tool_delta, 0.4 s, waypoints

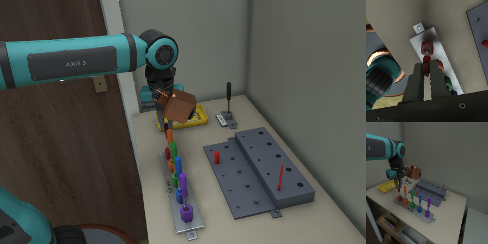R -84 466 682, -1 100 0, 100 1 -2, 11. Camera 597, -4 56 83, 100 8 0

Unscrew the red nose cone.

R500500500500500430497
